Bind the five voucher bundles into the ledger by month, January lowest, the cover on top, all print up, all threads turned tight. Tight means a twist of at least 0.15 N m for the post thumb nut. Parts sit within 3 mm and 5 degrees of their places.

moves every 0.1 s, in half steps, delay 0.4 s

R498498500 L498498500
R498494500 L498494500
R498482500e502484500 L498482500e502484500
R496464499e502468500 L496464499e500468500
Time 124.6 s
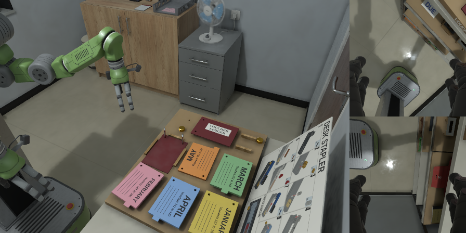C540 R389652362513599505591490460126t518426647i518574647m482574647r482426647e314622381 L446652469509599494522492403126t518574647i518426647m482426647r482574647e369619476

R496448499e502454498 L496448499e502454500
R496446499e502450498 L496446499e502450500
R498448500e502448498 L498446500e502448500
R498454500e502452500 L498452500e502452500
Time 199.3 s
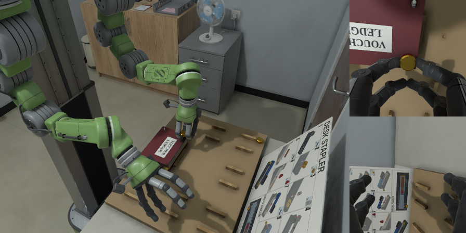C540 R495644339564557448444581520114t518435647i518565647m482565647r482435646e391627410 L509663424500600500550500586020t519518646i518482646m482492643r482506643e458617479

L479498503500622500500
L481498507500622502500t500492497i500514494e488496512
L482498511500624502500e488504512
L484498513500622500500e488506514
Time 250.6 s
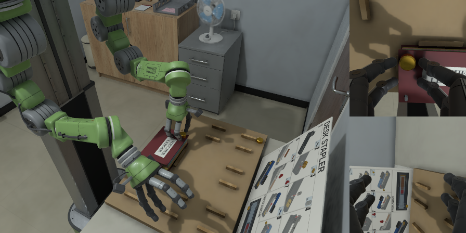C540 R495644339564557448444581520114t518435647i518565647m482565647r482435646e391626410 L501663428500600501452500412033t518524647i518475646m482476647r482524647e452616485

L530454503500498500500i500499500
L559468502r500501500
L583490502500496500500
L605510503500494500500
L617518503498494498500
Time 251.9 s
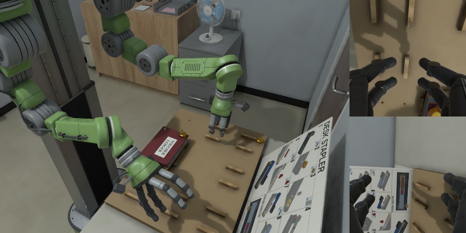C540 R495644339564557448444581520114t518435647i518565647m482565647r482435646e391626410 L543660429499600500458500409035t518525647i518474646m482474647r482525647e479609470

L562510502
L536506500499498496500
L514502500
hold
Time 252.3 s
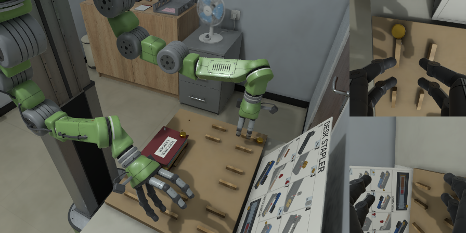C540 R495644339564557448444581520114t518435647i518565647m482565647r482435646e390626410 L567664429498600500462500407035t518525647i518474646m482474647r482525647e499602465

hold
hold
hold
hold
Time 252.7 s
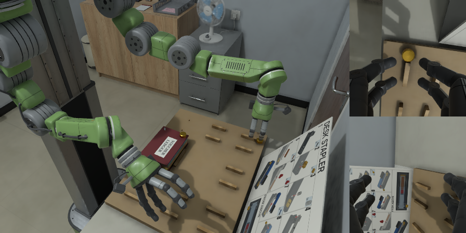C540 R495643339564557448444581520114t518435647i518565647m482565647r482435646e390626410 L577666430500600500464500407035t518525647i518474646m482474647r482525647e507598463

hold
L498498500
hold
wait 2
L496506501500504500500
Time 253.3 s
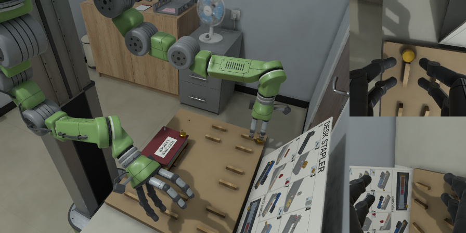C540 R495643339564557448444581520114t518435647i518565647m482565647r482435646e390626410 L577666429500600500464500407035t518525647i518474646m482474647r482525647e506598463

L495516503502508500500
L495528503502510502500
L498532502500508500500
L498532502
L498526502500502500500
L498514502
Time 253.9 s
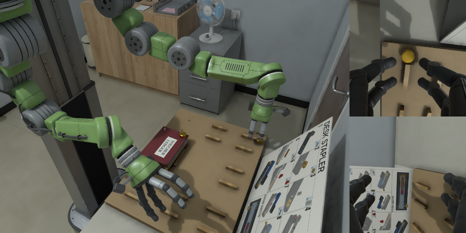C540 R495643339564557448444581520114t518435647i518565647m482565647r482435646e390626410 L576668430500600500460500408035t518525647i518474646m482474647r482525647e507599463

hold
hold
Lt500496500i500503500m500503500r500497500
Lt500494500i500508500m500505500r500495500
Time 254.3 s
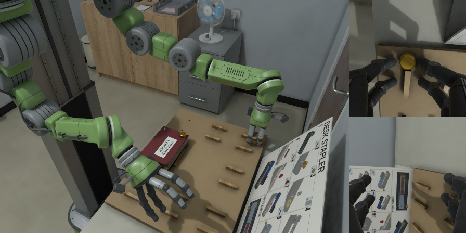C540 R495643339564557448444581520114t518435647i518565647m482565647r482435646e390626410 L576674430499600501458500409035t518525647i518474646m482474647r482525647e507600463

Lt500494500i500505500m500505500r500495500
Lt500494500i500505500m500505500r500495500
Li500502500m500505500r500495500
Lt500498499m500502499r500498499
Lt500495498i500508498m500505498r500495498
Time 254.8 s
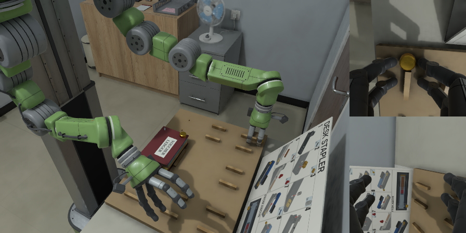C540 R495643339564557448444581520114t518435647i518565647m482565647r482435646e390626410 L576675430500600500458500409029t518522647i518477646m482476647r482523647e507600463

Lt500492496i500513495m500509496r500491496
L498496502t500491496i500515494m500511496r500489496
L498490502i500514495
L498482502t500490497
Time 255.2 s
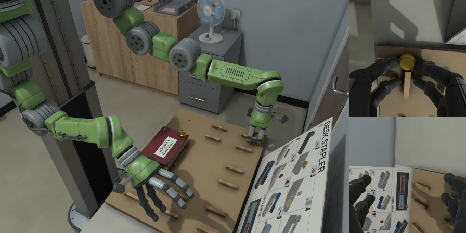C540 R495643339564557448444581520114t518435647i518565647m482565647r482435646e390626410 L576675430500600500458500409023t518518647i518479647m482482647r482518647e507600463

L498468500
L498458500m500504499
L496464501
L498474502
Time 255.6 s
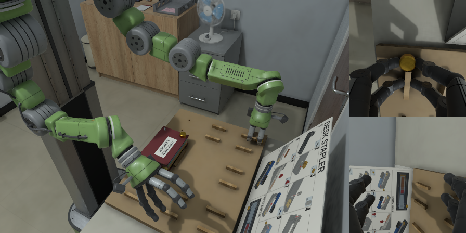C540 R495644339564557448444581520114t518435647i518565647m482565647r482435646e390626410 L576674430499600501458500409020t518517646i518481646m482488644r482511644e507600463

L498486502500500500500
hold
hold
hold
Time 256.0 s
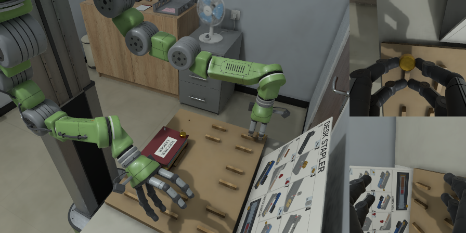C540 R495643339564557448444581520114t518435647i518565647m482565647r482435646e390626410 L576668430500600500458500409020t518517647i518481646m482492643r482507642e507598463

L494498501500494500500
L488496502500484500500
L479496505500470500500
L471494505500456500500
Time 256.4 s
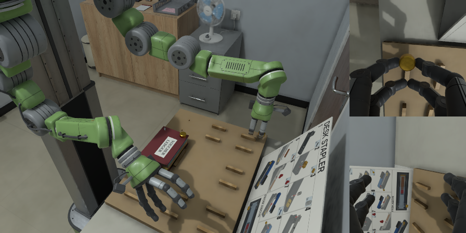C540 R495644339564557448444581520114t518435647i518565647m482565647r482435646e390626410 L576666430500600500458500409020t518517647i518481646m482492643r482507642e507598463

L460494508500440500500
L452492506500426500500
L448492508500418500500
L446492507500414500500
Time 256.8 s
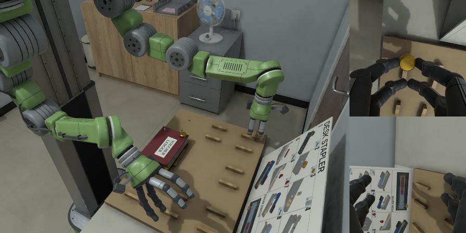C540 R495644339564557448444581520114t518435647i518565647m482565647r482435646e390626410 L574666430500600500471500404020t518517647i518481646m482492643r482507642e505600464

L446492507500414500500
L446492507500412502500
L446492509500412502500
L446494509502412502500
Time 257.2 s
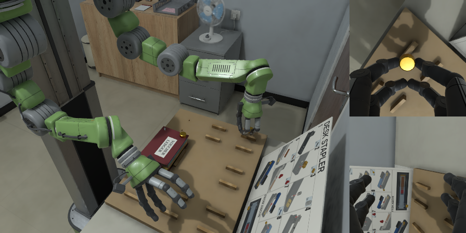C540 R495643339564557448444581520114t518435647i518565647m482565647r482435646e390626410 L564664431500600500523500403020t518517647i518481646m482492643r482507642e497607466

L446492507502414502500
L446492507500414502500
L446492509500412500500
L446492509502412500500
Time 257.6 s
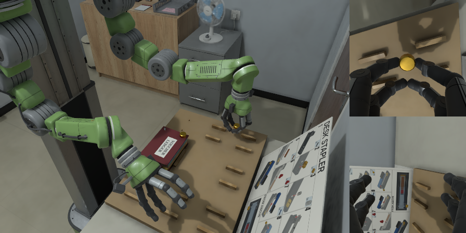C540 R495644339564557448444581520114t518435647i518565647m482565647r482435646e390626410 L554663433500600499576499435020t518517647i518481646m482492643r482507642e488613470

L446492507502412502500
L446494507500414502500
Re502502500 L446494507500412502500e461500518
Re502504498 L446494507500412502500e458488519
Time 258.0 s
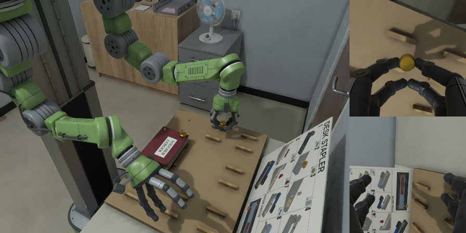C540 R495644339564557448444581520114t518435647i518565647m482565647r482435646e391626410 L543661435501600499600499491020t518517647i518481646m482492643r482507642e479618473

L446492507500412502500
L446494509500414502500
L446492507502414500500
L446492507502412500500
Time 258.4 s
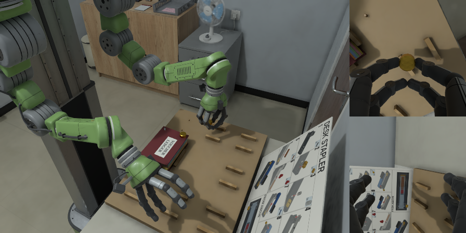C540 R495643339564557448444581520114t518435647i518565647m482565647r482435646e391627410 L532660436500600499586500550020t518517647i518481646m482492643r482507642e471621476

L446494507500412502500
L446494509500412502500
L446492509500414502500
L446492509500414502500
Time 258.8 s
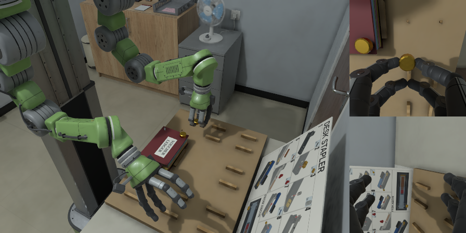C540 R495643339564557448444581520114t518435647i518565647m482565647r482435646e391627410 L521659437501600500541500591020t518517647i518481646m482492643r482507642e463622480

L446492507500412500500
L446494507500412500500
L446492507500412502500
L448492510500414502500
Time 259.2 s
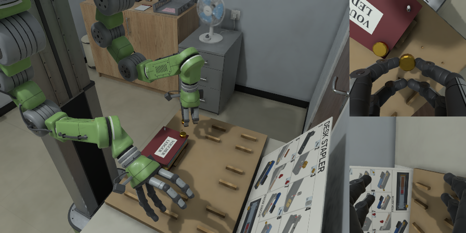C540 R495644339564557448444581520114t518435647i518565647m482565647r482435646e391627410 L510657439501600500481500598020t518517647i518481646m482492643r482507642e456623484

L448492508500416502500
L450494508500418500500
L456494507500430500500
L464496506500444500500
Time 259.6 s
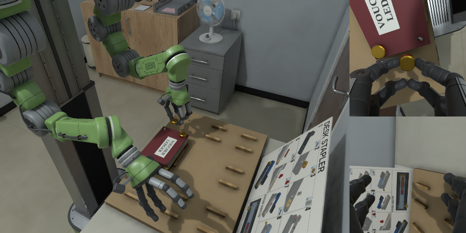C540 R495644339564557448444581520114t518435647i518565647m482565647r482435646e391627410 L499656440500600500427500569020t518517647i518481646m482492643r482507642e449622490

L477496504500462502500
L485498504500476502500
L492498501500488502500
hold
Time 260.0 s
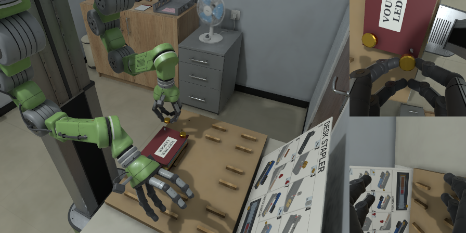C540 R495643339564557448444581520114t518435647i518565647m482565647r482435646e391627410 L490655442501600500403501523020t518517647i518481646m482492643r482507642e443620495

hold
L500500502
L500502502
L498510498
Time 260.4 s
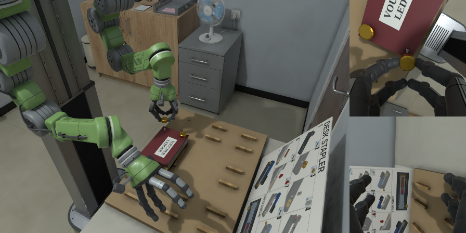C540 R495643339564557448444581520114t518435647i518565647m482565647r482435646e391627410 L487654442500600500400500507020t518516647i518481646m482492643r482507642e442620497

L499518492500500498500
Re500502500 L499524492e500510502
L499528494e497510504
L499522496498500500500e497510504
Re500498500 L500516498
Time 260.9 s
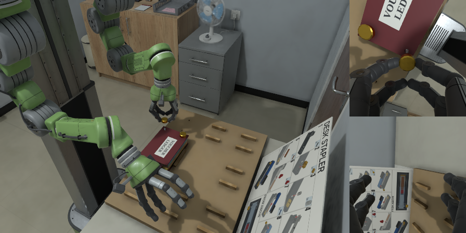C540 R495643339564557448444581520114t518435647i518565647m482565647r482435646e391627410 L487655442499600500400499507020t518516647i518481646m482492643r482507642e442620497

L500508502
L498508502
L498506502
L500504500500508500500
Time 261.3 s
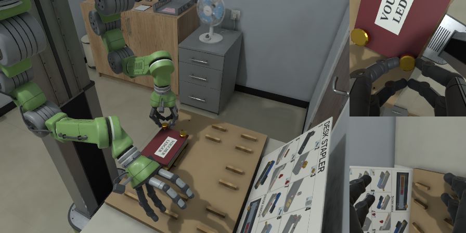C540 R495644339564557448444581520114t518435647i518565647m482565647r482435646e391628410 L487661440500600500400500507020t518516647i518481646m482492643r482507642e442623497

L508502499500548500500
L514502498500592500500
L517502495500618498500
L516502490500624498500
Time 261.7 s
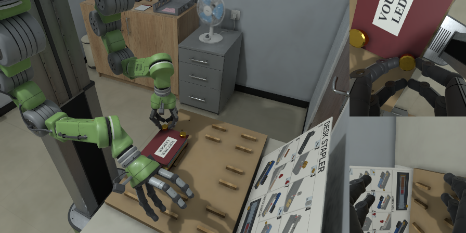C540 R495643339564557448444581520114t518435647i518565647m482565647r482435646e391627410 L487662440500600500400500507019t518516646i518481646m482492643r482507642e442624497

L512500488500626500500
L511500486502626500500
Re500502500 L507502483500626498500t500492497i500512496r500500501e508472491
L501500482500624498500t500493497
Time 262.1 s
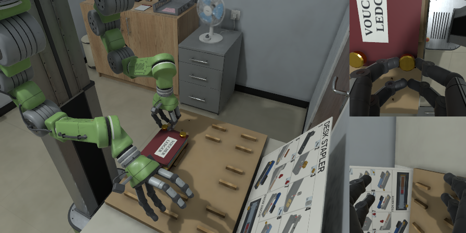C540 R495643339564557448444581520114t518435647i518565647m482565647r482435646e391627410 L490662440500600500418501557019t518516646i518481646m482492643r482507642e442622496

L497500481500624498500m500499500
L495500483500624500500e505494493
L490500484500624500500e505502495
Re500504500 L486500488500624500500t500492497i500513496m500501500r500499499e502498498
